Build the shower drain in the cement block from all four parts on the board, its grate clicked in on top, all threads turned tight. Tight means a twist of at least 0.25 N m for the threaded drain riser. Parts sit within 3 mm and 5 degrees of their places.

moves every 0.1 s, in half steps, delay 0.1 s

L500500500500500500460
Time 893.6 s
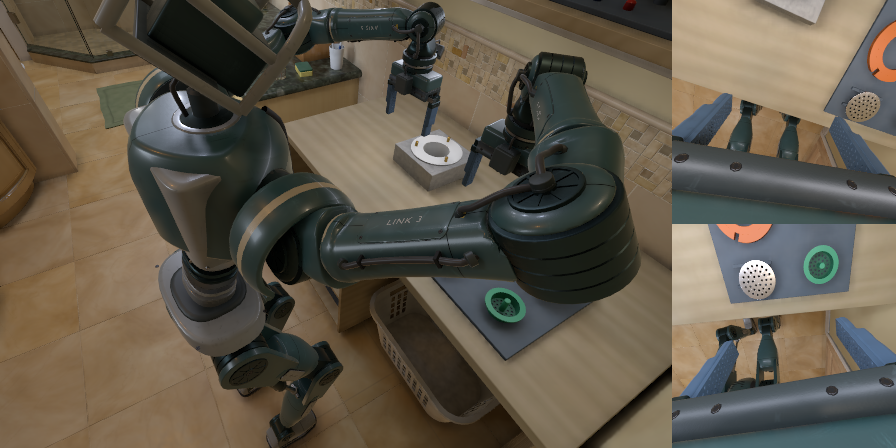C548 R573612366500600500560500420110e544554297 L545620443500600500560500420110e478580473

L490506507500498500460
L477514521500496500460
L460526536500488500460
L445538550500476500463
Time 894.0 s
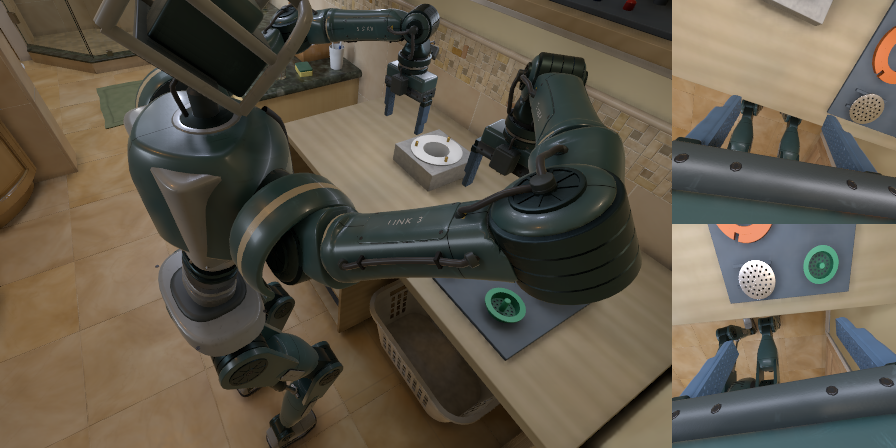C548 R573612366500600501560500420110e544554297 L542622445500600500562500422087e476580475

L435544558500470500500
L432544561500468500500
L431546562500466500500
L431546562500466500500
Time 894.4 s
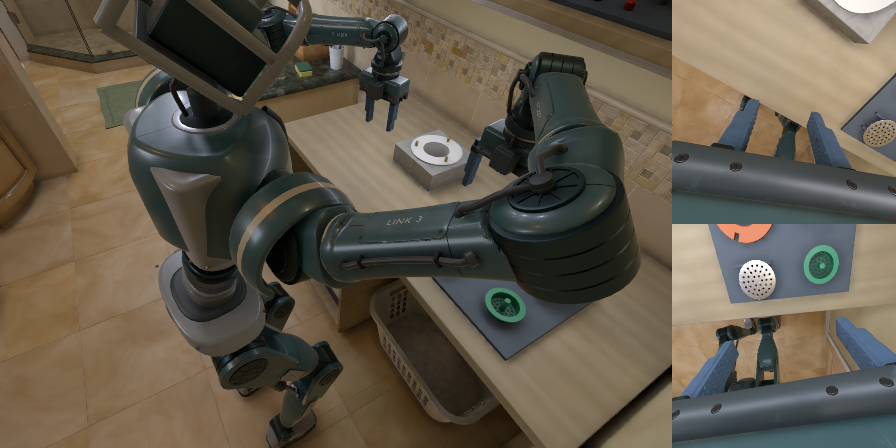C548 R573612366500600501560500420110e544554297 L529631457500600500577500437054e463585487

L430546560498468501500
L435542558498470501500
L446536548501478502500
L460526536501488502500
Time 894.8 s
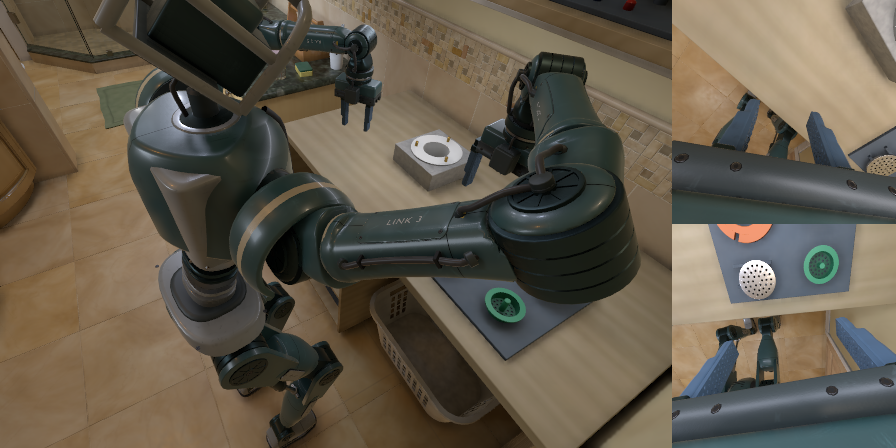C548 R573612366500600501560500420110e544554297 L515640470500600500590499456054e446591496

L477514521500494500500
L491506509500498500500
hold
hold
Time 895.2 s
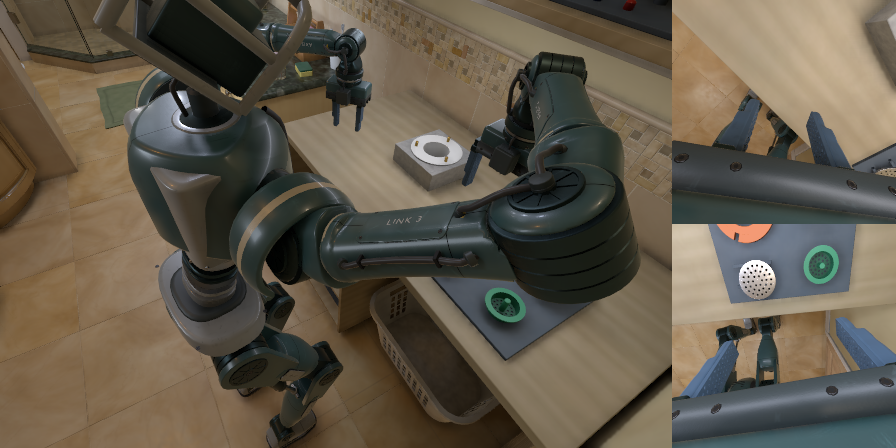C548 R573612366500600500560500420110e544554297 L510643474500600500591500459054e439593498

hold
B500500498
B500501494
B499503487
B498504479
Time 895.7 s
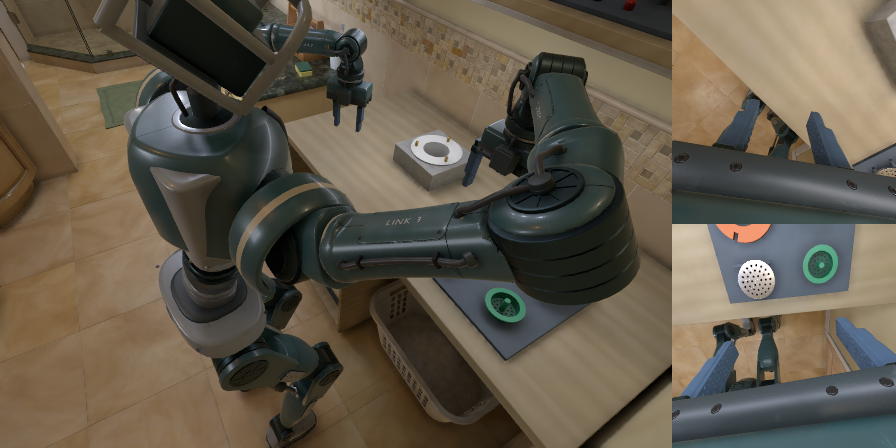C548 R573612366500600500559500419110e544554296 L511643473500600500591500459054e441593498

B498505472
B498506466
B498508460
B497509454
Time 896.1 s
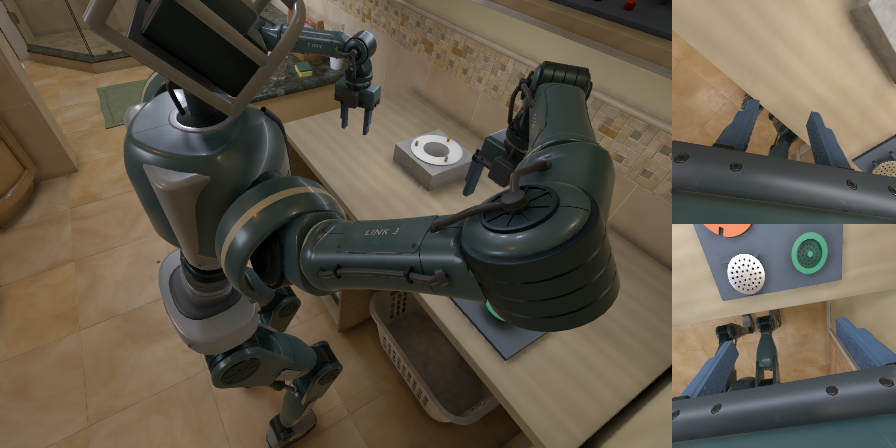C548 R571612357500600500553500415110e536554290 L517643469500600500588500452054e448593499

B497510448
B497511443
B497512437
B496513432
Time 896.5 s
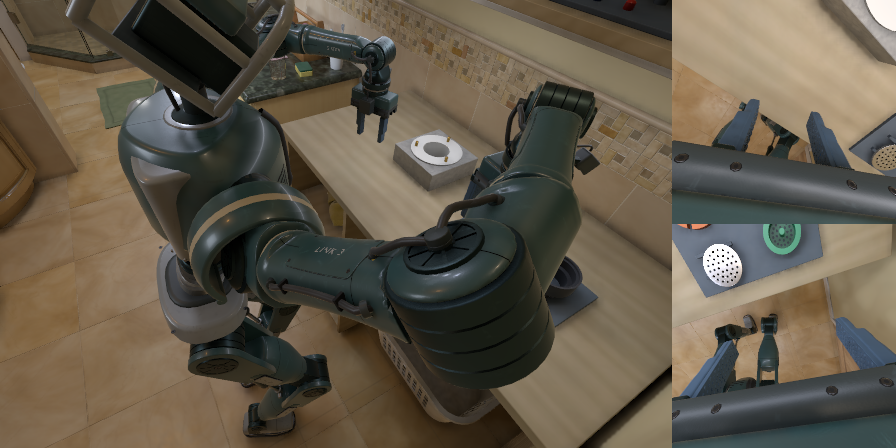C548 R564612342500600501540500408110e520554281 L528643461500600500580500440054e464593500

B496514428
B495515425
B496515421
B496515418
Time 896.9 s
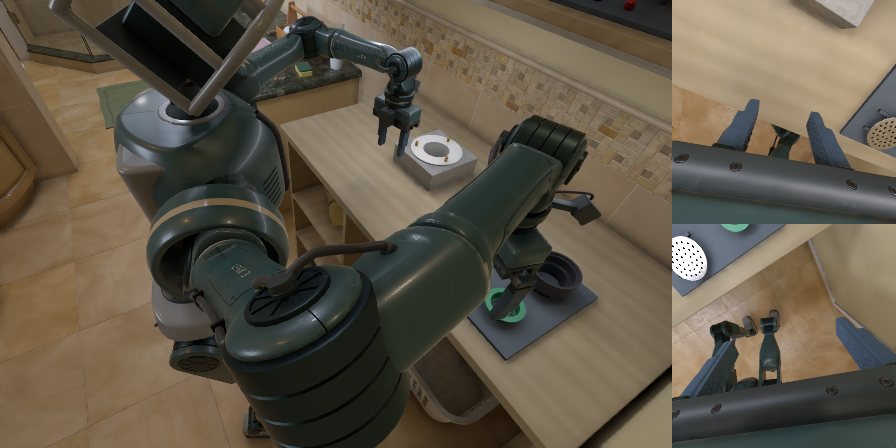C548 R552612322501600500520500402110e496554271 L540643446500600500566500424054e486593498

B496516415
L500500500 B495517414
B495517413
B495517411
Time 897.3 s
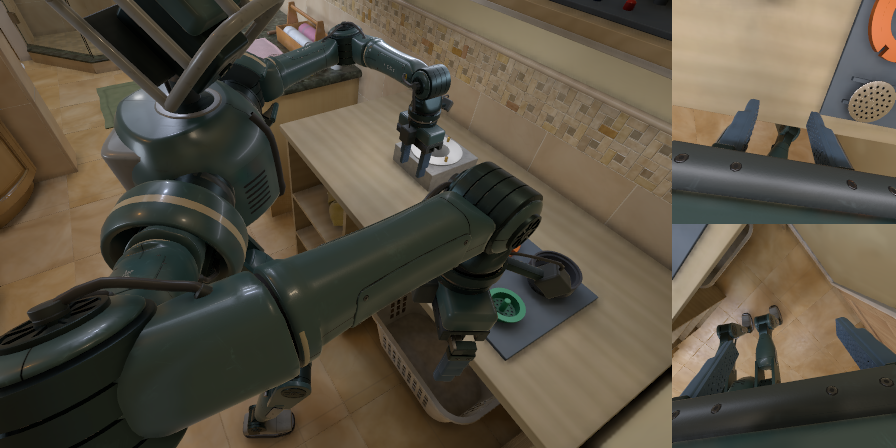C548 R532612303501600500496500400110e466554267 L551643426500600500545500411054e511593489

B495517411
B495517412
B496517413
B496517414
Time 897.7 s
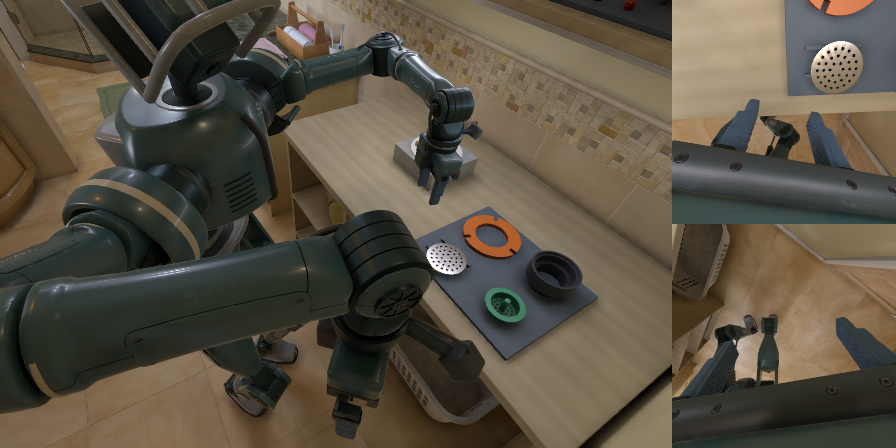C548 R507612288501600500471500404110e434554270 L556643402500600500521500402054e534593474

B496516415
B495516418
B495515421
B496515424
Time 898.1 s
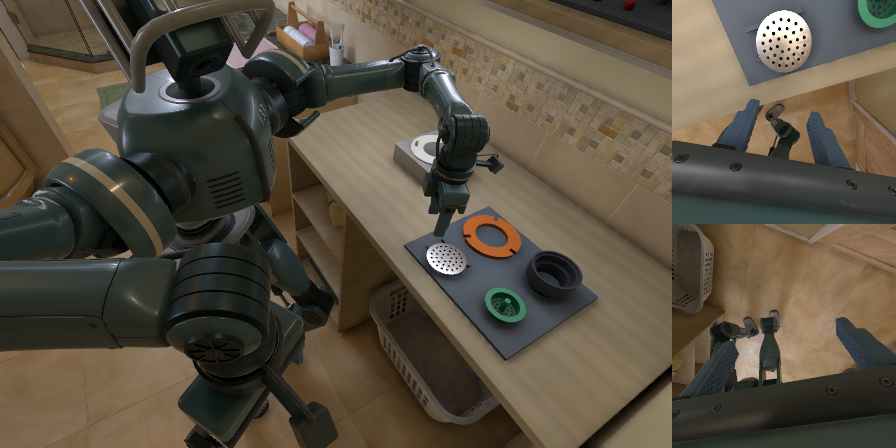C548 R480612281501600500448500415110e405554281 L556643379500600500497500400054e551593454

B497514428
B497513433
B496511438
B496510443
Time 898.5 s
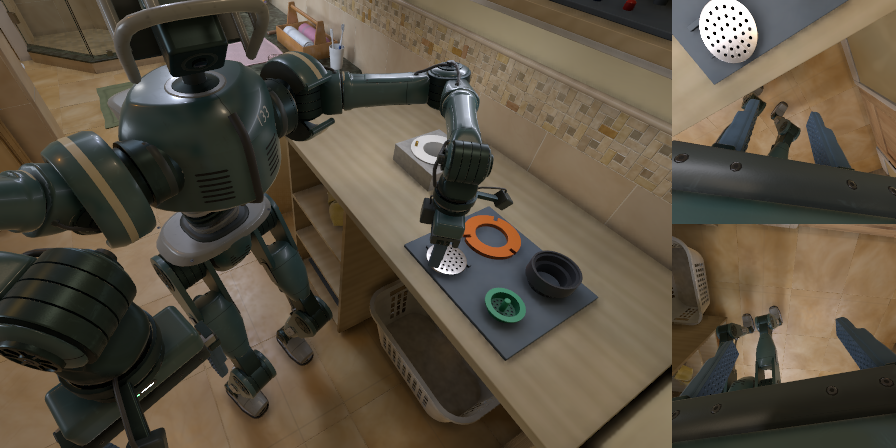C548 R457612280501600500431500427110e383554296 L551643360500600500476500403054e563593434

B497510448
B497509454
B498508461
B498506467
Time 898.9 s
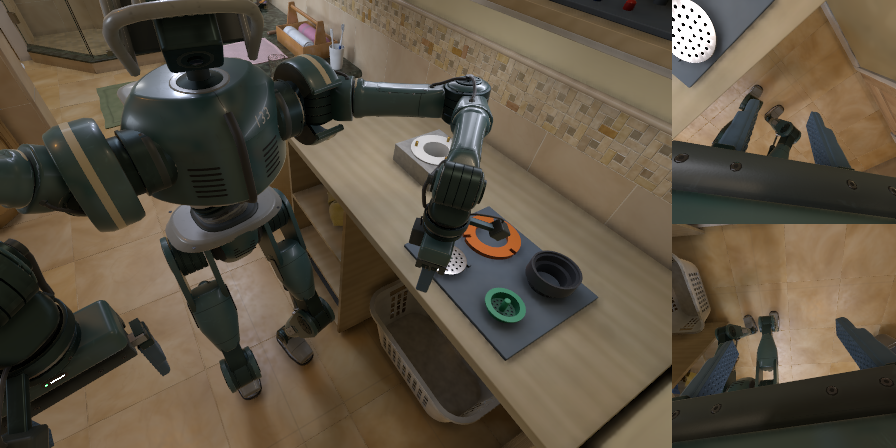C548 R439612282501600500421500439110e369554310 L545643347500600500461500408054e568593418

B498505474
B498504480
B499503487
hold
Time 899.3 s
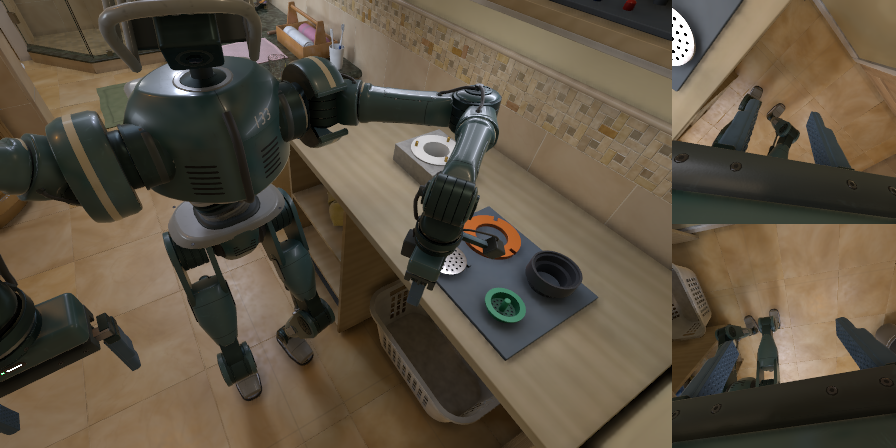C548 R430612284501600500416500445110e362554318 L541643341500600500454500411054e569593410

hold
hold
hold
L518504513500496500500
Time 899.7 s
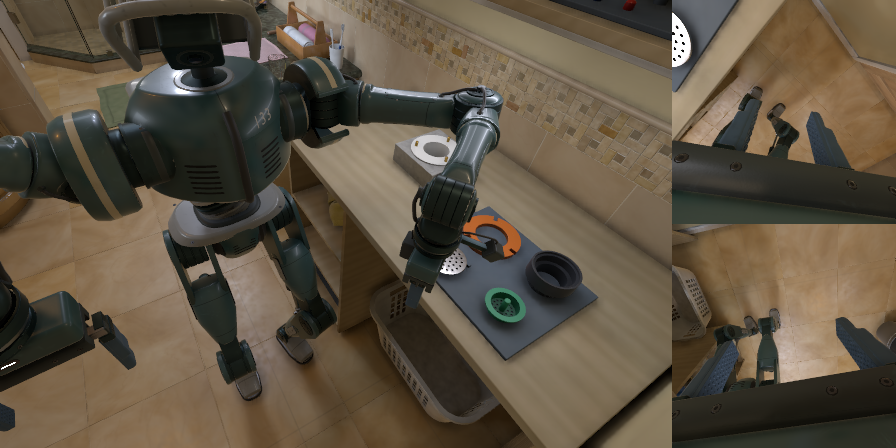C548 R429612285500600500416500446110e362554319 L541643340500600500453500412054e569593409

L537508528500492500500
L552512541500480500500
L558514547500470500500
L559514546500464500500
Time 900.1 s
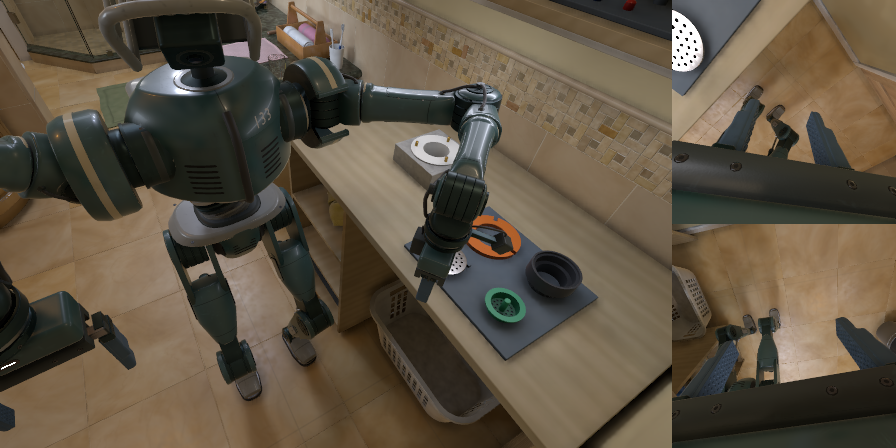C548 R429612285500600500416500446110e362554319 L547644345500600500459500409054e571594416

L559514546500462500500
L557514545500462500500
L557512545500462500500
L556512543500462500500
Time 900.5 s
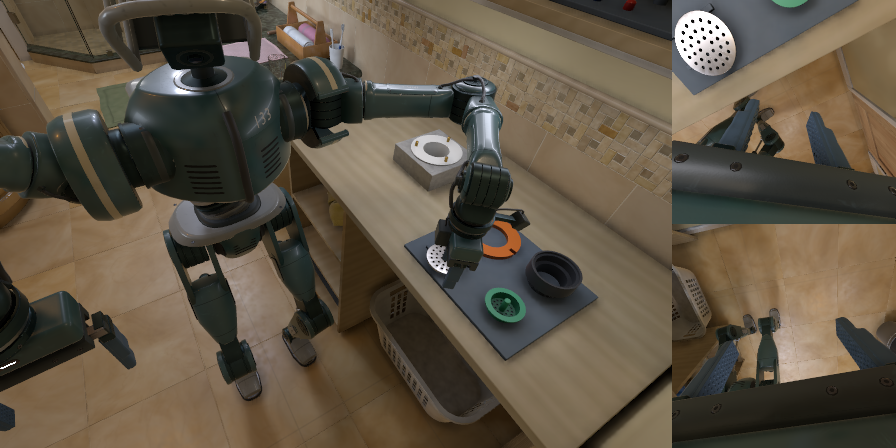C548 R429612285500600500416500446110e362554319 L559647354500600500484500401054e573596428

L556512543500460500500
L556514543502460499500
L558512543502462499500
L556512543500462500500
